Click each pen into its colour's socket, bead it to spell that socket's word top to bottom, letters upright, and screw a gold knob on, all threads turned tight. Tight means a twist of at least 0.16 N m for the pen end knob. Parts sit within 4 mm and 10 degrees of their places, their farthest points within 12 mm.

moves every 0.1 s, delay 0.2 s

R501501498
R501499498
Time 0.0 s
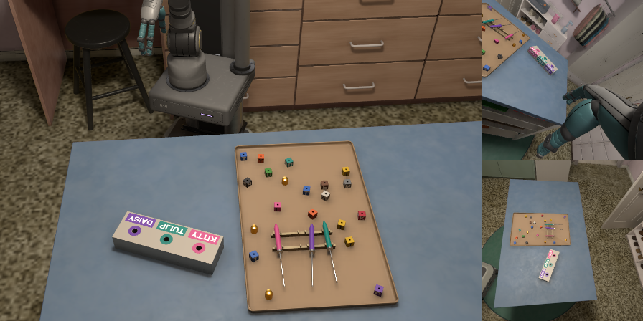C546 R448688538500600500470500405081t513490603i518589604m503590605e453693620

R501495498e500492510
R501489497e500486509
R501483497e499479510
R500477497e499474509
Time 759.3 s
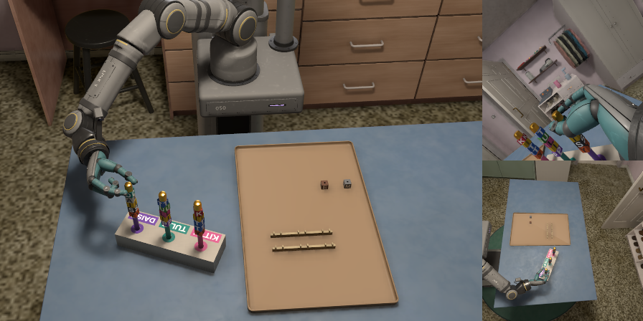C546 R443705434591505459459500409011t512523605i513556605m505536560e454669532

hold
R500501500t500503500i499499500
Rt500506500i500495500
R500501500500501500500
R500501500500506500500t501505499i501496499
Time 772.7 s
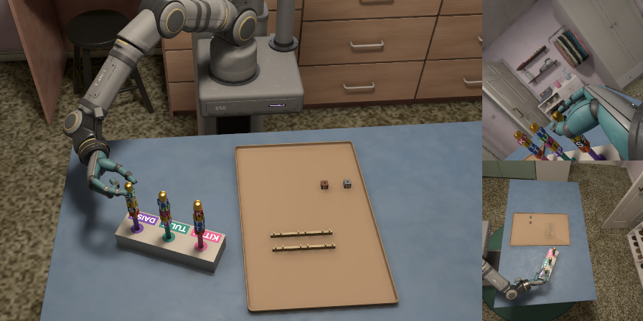C546 R443705434591505460460500409010t512523604i513556606m505536562e454670532

hold
Ri500498500
R500501500500502500500t500504501i500494500
R501501501500508500500
R501500502500516500500t500504500
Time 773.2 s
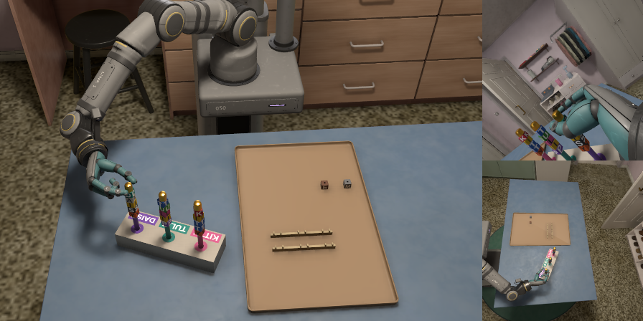C546 R443705434592505461461500408010t512523604i513555606m506536562e454671532

R503499503499530500500i501496499
R505499505499542500500i500498499
R508500506500550500500t500502499
R509503506501552500500t501504499
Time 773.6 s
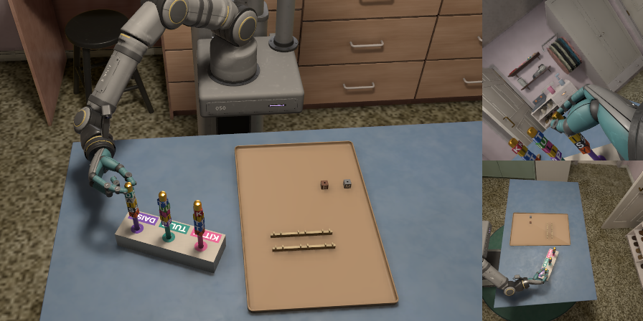C546 R443704434582504443443499418005t512526605i513551606m505536562e456664534

R509505505502553500500i500498500
R509505504502553500500i500497499
R509505503502554499500t501506499i501492498m500500499
R509504502501557499500t501509497i502489496m500500497
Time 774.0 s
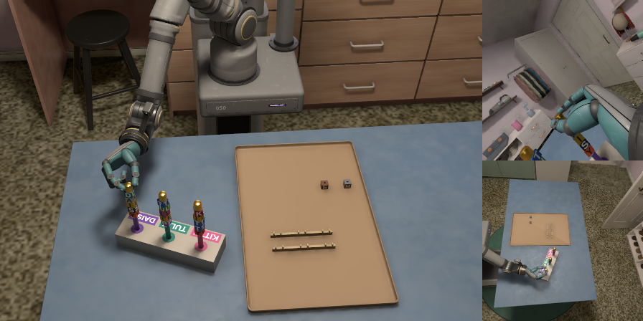C546 R444703435539503408408499461005t512527604i513552606m505536562e467651539

R509504501501559499500t501510497i502488496
R509504500501558499500i502489496m500500497
R509505500501552498500m500500497
R507505500501541498500
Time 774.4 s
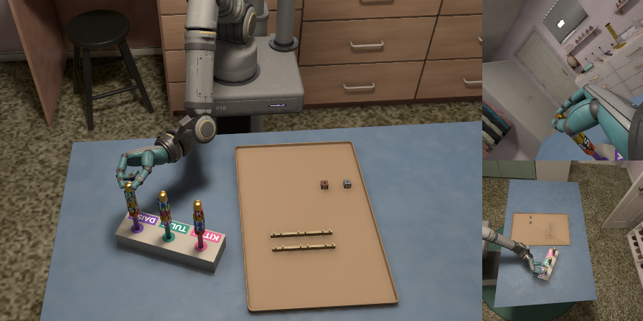C546 R444703435473503404404499527003t512528604i513550605m506536559e482653530

R505505500501526499500m500500497
R503504501501509500500
R500503502500492500500t500506498i501494498m500500499
R497502502499474500500t499501500i500499500m500500501
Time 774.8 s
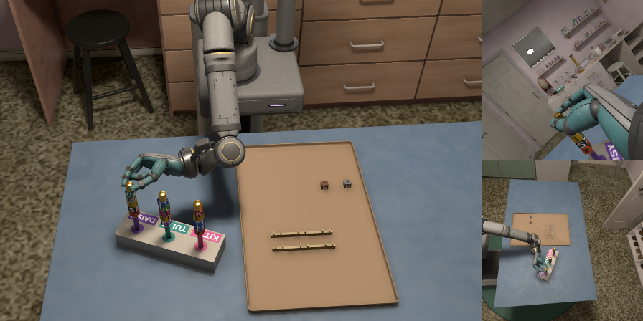C546 R445704435442505419419500558003t514528604i514550605m506537556e486661522

R495501502499460500500t499499500i500501500m500500502
R493501503499449500500t499498500i500501500
R492502503500444500500t499498500i499501500
R492504503502443500500t500497500i500502500
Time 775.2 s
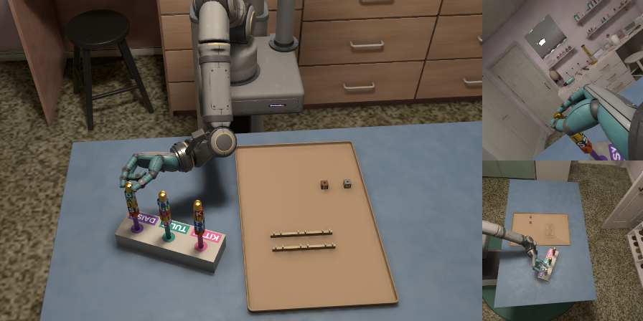C546 R445704435466504406406500534006t514526605i514552606m506536557e485656526

R492506502503444499500i500503500
R492505501502446500500t500498500m500500501
R492505499502446500500m500500502
R492504498501445500500i499501500
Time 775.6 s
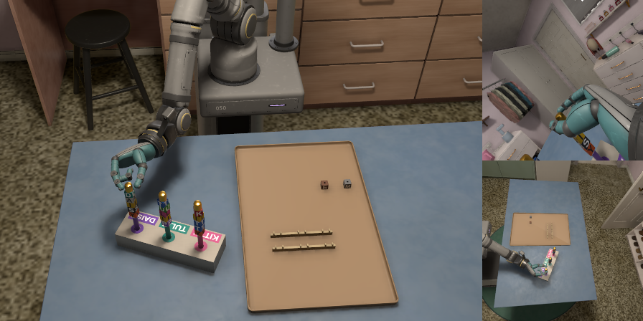C546 R444703434525504403403499475009t513524605i514555606m506537558e476649536

R491504497502444500500t499501500i499499500m500500504
R492506498502449500500i500498500
R494507499503458501500t500506499i501494499m500500501
R497506500502476501500t500503500i500496500m500500501
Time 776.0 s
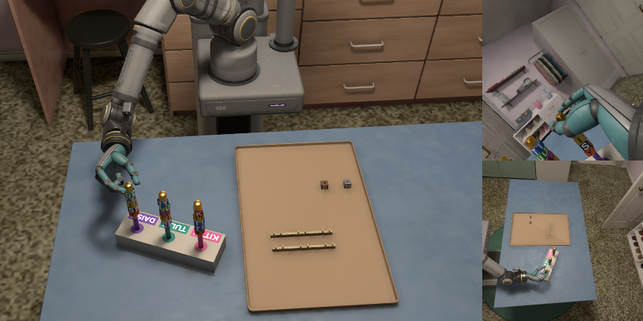C546 R444703434575503433433498425010t513523605i513555606m506536561e461657537

R500504501502496501500i500497499
R502501503500517500500t500505499i500494498m500500499
R504499504499536500500t500508497i501491497m500500497
R506500505499547500500t501506498i501494498e535449521
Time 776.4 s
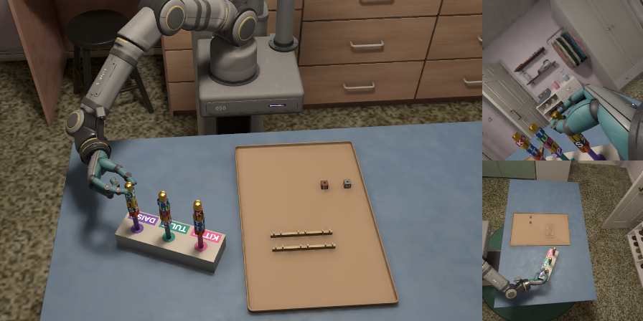C546 R443705434588505454454500411005t513526605i513552605m506536562e454668533

R508501506501552500500t502507498i501493498m500500497e543454515
R509503506502553499500t504510498i501492498m500500497
R509503505502553499500t504511497i501491497
R509503504501554500500i502490497m500500497
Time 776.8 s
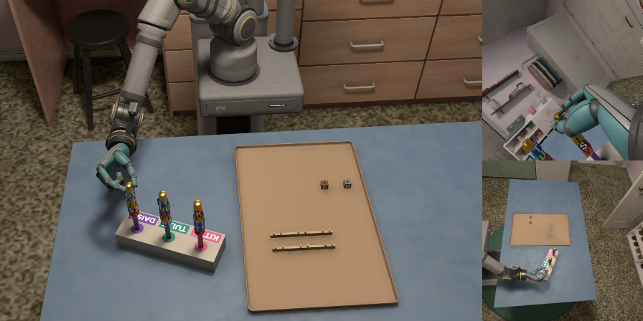C546 R444704434557504418418499443004t511527604i513551605m506536559e463655538

R509502502501556500500t504509497
R509502501500558500500m500500497
R509502500501558499500
R509503499501556499500
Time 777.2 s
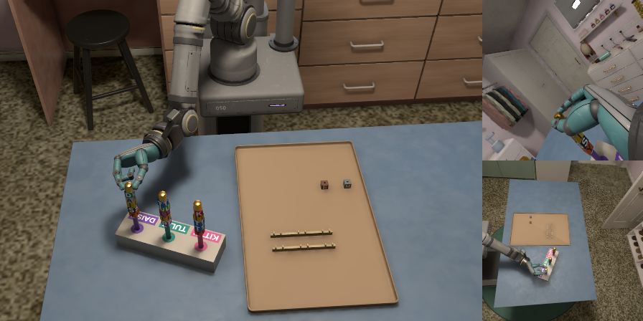C546 R444704435502504400400499498003t512528604i513551605m506537556e477649536

R508503499501546499500m500501499
R507503500501533499500
R503502501500515499500t503507498i501491497m500501499
R501502502500499500500t502506499i501492498
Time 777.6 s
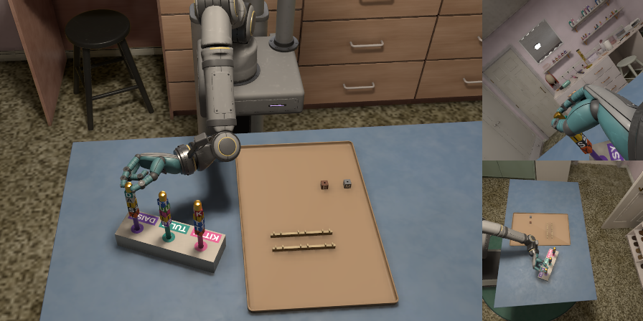C546 R445704435449505414414499552003t513528604i514551605m506537554e486658525

R497501502499481500500t500502499i500497499
R495500502499465500500t499500500i500501500m500499501
R493500503499452500500t499499500
R492501503500445500500t500498500i500501500e474466542
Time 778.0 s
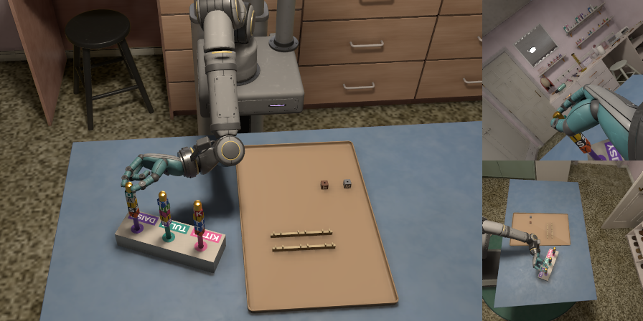C546 R445704435450505414413500550005t513527604i514552606m506538553e487660523

R492504503502443500500t500498500i500502500
R492506503503444499500t500498500i500503500m500500501
R493506502503445500500t500498500m500500504
R492505501502446500500t500498500m500500505
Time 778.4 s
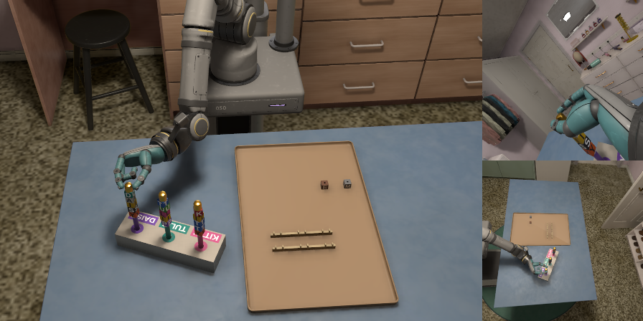C546 R444703434512503401401499488008t512525604i514555606m506537554e477650536

R491505499502446500500i499501500m499500505e456522503
R491505497502444500500m499500505e457536492
R492506497502446500500m500500502
R494507498503454501500m500500502
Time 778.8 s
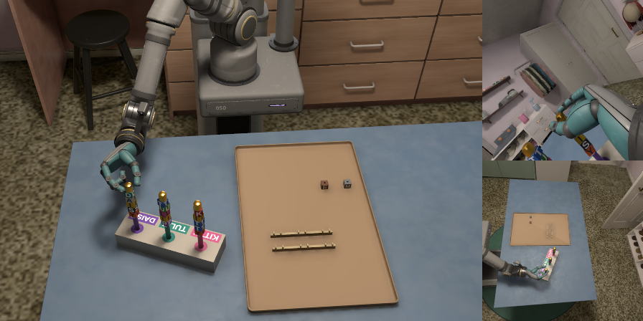C546 R444703434559503419419498441010t512524604i513556606m505537559e466652538

R496507500503466501500
R499505501502480501500
R500503501501490500500
R500502500
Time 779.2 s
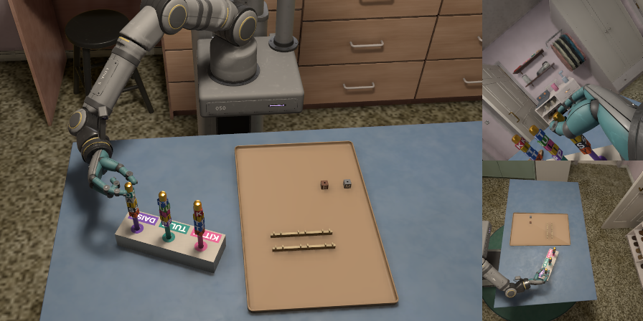C546 R443704434590505456456499410011t512523604i513556606m505536562e456667533

hold
hold
hold
Ri500498500
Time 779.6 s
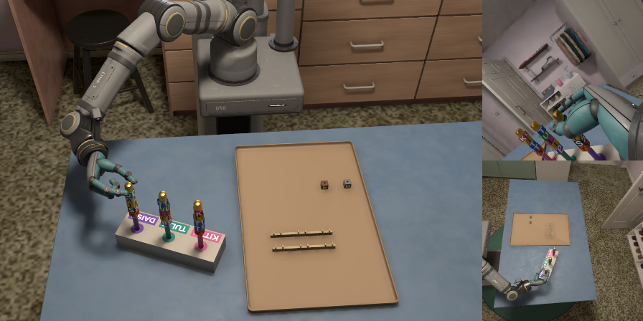C546 R443705434592505461461500408011t512523604i513556606m505536562e454671531

R500501500500502500500t500504501i500494500
R501501501500508500500
R501500502500516500500t500504500
R503499503499530500500t501502499i501496499
R505499505499542500500i500498499
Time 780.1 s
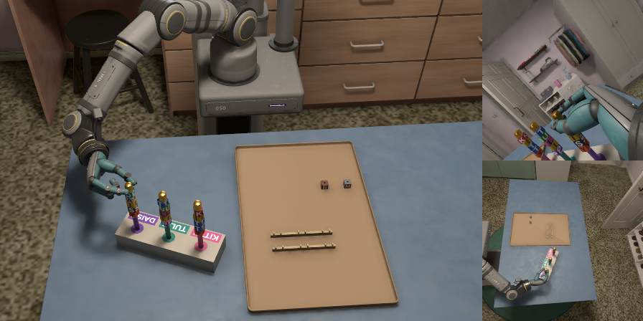C546 R443705434590505457457500410006t512526605i513552606m505536562e454670532

R507500506500550500500t500502500i500498499
R509503506502552500500t500502500i500498500
R509505505502553500500t501506499i501494499m500500499
R509506504502553499500t501509497i502490497m500500497
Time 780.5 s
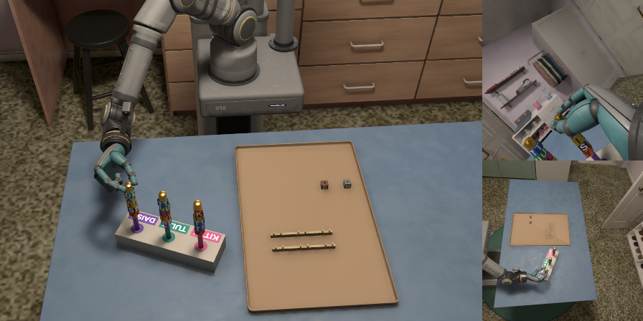C546 R444703434563503423423498437005t512526605i513551605m505536562e461656538

R508505503501554499500
R508504502501557499500t500504499i501493498m500500497
R509504501501559499500m500500497
R509505501501558499500t501505498i501492497
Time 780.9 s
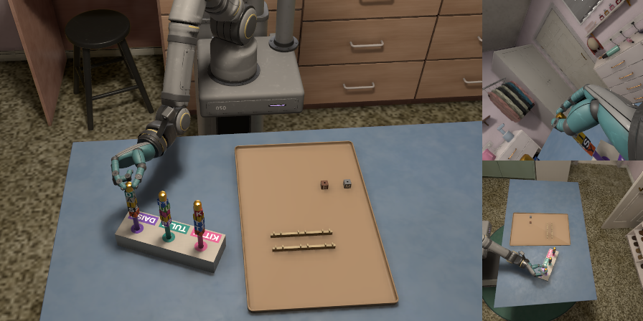C546 R444703434512503401401499488002t513529604i514550606m505537559e474649537

R509506500502553498500t500505499i500494498m500500497
R508506500502541498500t500503499i500496498
R506505501501526499500t500506498i501493497
R503504502500509500500t500507498i502491497m500501498
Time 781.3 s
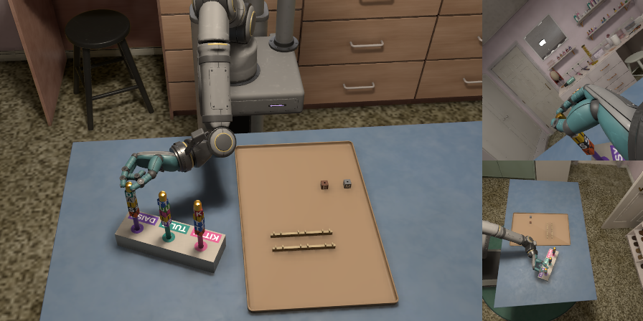C546 R445704434449505414414500551003t513528604i513550605m505537556e486659524

R500502502499492500500t500504499i501494499m500500499
R497501502499475500500t499501500i499499500m500500501
R494501503499460500500t499499500i499500500
R493501503500449501500t499498500i499501499
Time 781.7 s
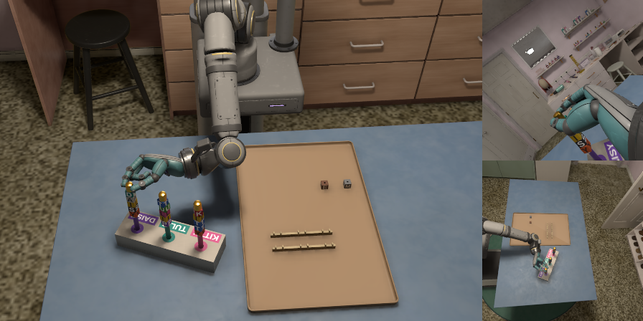C546 R445704435446505416416500554004t514527604i514551606m505537554e487661522

R492502503500443500500t500498500i500501499
R492504502502443500500t500497500i500502500
R492505502502445499500i500503500
R492505500502446499500t500498500m500500501
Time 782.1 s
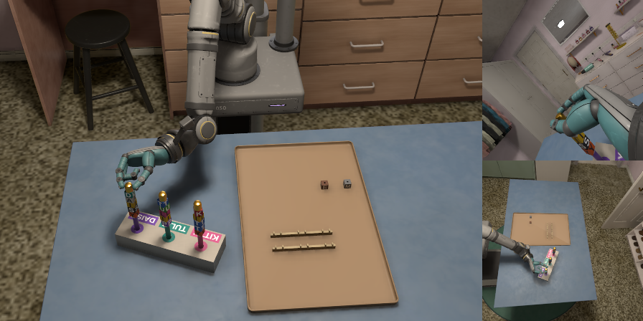C546 R445703434504503400400499496008t513525604i513553605m505537556e479650534

R492505499502446500500m500500502
R492505498502445500500m500501503
R492505497502444501500m500501503
R492506498502449501500m500500502
